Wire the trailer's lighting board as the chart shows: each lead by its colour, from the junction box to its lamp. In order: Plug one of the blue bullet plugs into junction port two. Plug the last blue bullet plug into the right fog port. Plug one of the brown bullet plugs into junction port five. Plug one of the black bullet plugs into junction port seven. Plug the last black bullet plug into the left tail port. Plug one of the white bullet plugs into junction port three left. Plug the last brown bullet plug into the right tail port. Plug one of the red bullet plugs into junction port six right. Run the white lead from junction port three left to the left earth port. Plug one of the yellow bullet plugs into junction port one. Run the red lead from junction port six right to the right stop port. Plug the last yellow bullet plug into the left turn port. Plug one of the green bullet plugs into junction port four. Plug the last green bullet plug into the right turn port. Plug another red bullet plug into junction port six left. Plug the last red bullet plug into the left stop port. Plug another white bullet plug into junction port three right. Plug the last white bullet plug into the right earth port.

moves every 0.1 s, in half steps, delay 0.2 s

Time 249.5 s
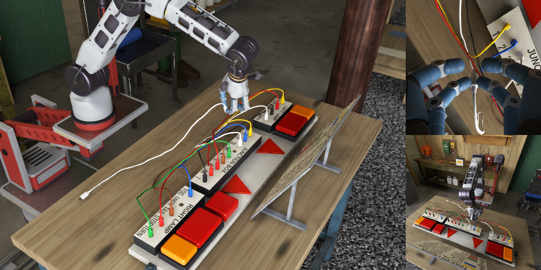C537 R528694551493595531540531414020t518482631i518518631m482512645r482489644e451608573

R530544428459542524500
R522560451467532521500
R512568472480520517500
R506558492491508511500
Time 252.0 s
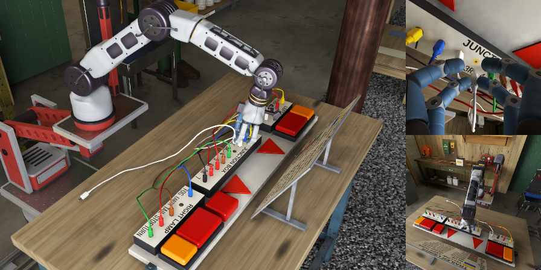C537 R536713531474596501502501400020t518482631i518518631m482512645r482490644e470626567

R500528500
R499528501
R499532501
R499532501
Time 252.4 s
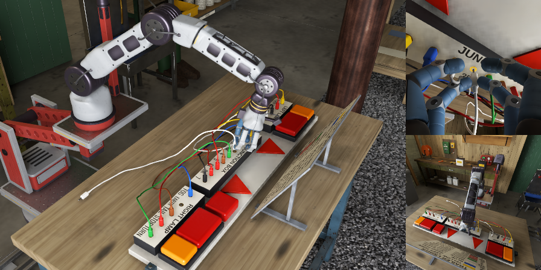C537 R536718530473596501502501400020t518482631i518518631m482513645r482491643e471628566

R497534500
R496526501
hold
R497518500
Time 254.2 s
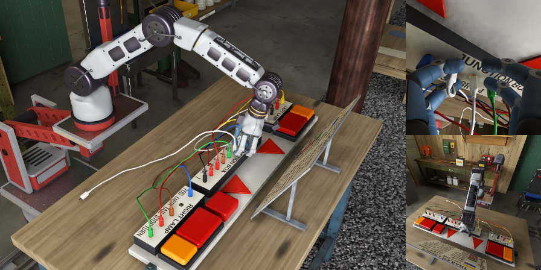C537 R535722530473596501502501400020t518482631i518518631m482522643r482473641e472629566

Rr500505503
hold
Rr500500502
R506490497497500497500r500500502
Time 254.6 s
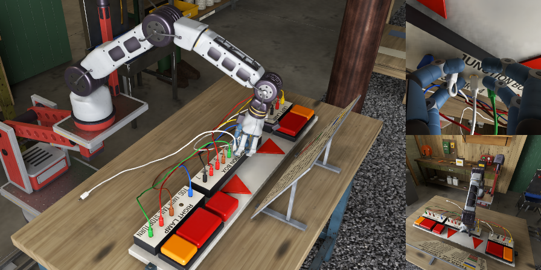C537 R535722530473596501502501400020t518482631i518518631m482521646r482480644e472629566

R513474493496500493500r500500503
R521450487497504483500r500500503
R527430482497508472500r500502501
R521412473499516459500r500503498
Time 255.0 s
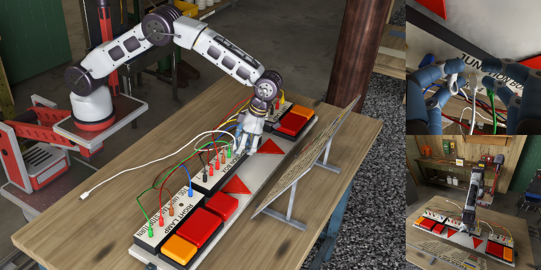C537 R536720530475597499502500400019t518482631i518518631m482520646r482479647e471628567

R510404465500524449500r500504497
R476416453503532446500r500501498
R444436449503540449500
R416458446503546455500r500499500
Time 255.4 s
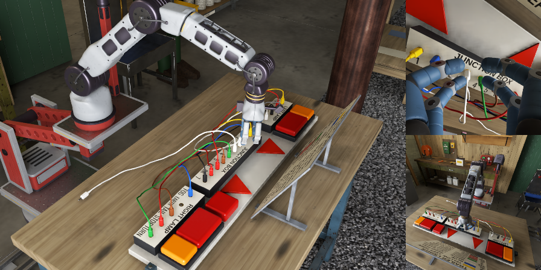C537 R541705525500600500492500400019t518482631i518518631m482520646r482482647e460617567

R403478450503550460500
R396492454500552463500
R394500458499554465500
R393506462496556470500
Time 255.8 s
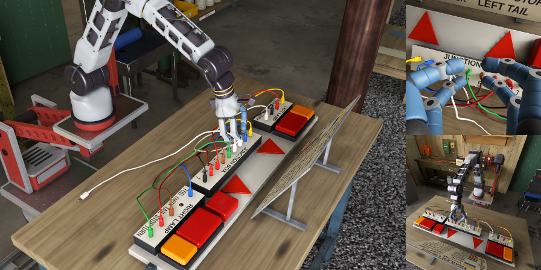C537 R527695514532595497464510407019t518482631i518518631m482520646r482481647e437601569

R391510464493556473500
R391510467489558477500
R390512468487560482500
R391516469485560484500
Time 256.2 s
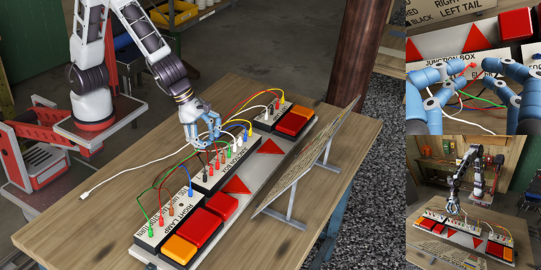C537 R506696505549585479434520427019t518482631i518518631m482520646r482481647e420593576

R391518469483560486500
R387520471482560484500
R384524471479558484500
R381528471479558487500
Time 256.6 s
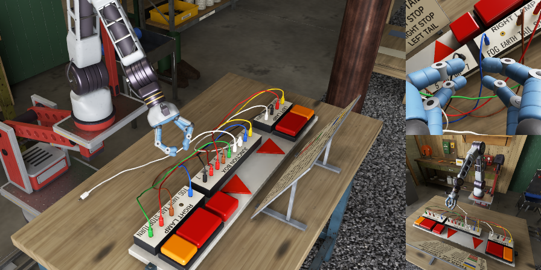C537 R484698498544575451413524458019t518482631i518518631m482520646r482481647e410590583

R383528472476558493500
R383528472475560500500
R384530474473560507500
R390532476473558515500
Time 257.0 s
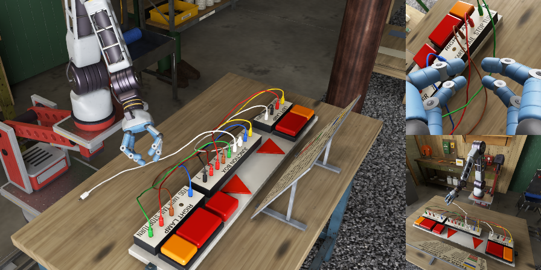C537 R459702491526562426405530492019t518482631i518518631m482520646r482481647e408589584

R396534479473556521500
R400538484476552530500
R407544491478550535500
R422546501481542538500
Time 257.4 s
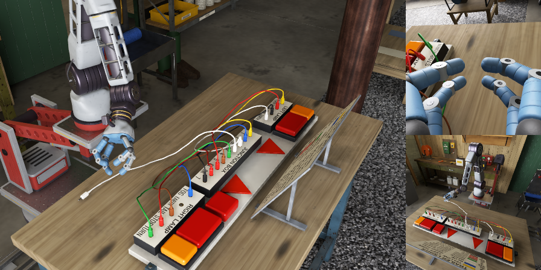C537 R434708486488548413407524526019t518482631i518518631m482520646r482481647e416593573

R443548511488532537500
R462540515494520528500
R476532513500512517500
R486518508503506509500
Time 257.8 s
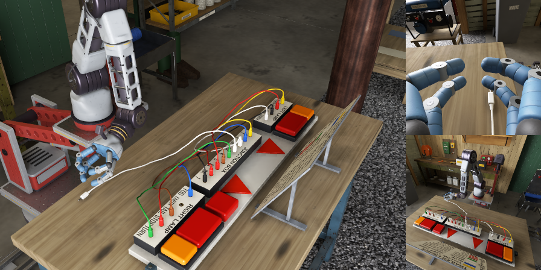C537 R416716486453529417414507550019t518482631i518518631m482520646r482481647e432605555

R494510503503502503500
hold
hold
hold
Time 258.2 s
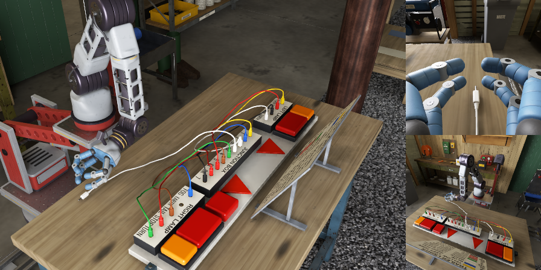C537 R412720488447526419417500555019t518482631i518518631m482520646r482481647e437611549

hold
R501520507501500499500
R504542513
R503550511
R501540504
R500528500
